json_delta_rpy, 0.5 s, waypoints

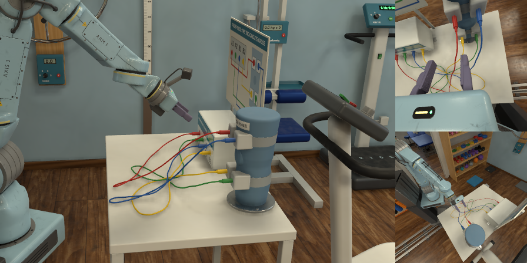R 360 -386 257, 34 -68 -65, -90 -44 -1, 50. Base. Camera -817 -719 673, 91 23 -35, 26 -96 4

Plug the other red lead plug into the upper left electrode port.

{"done": true}
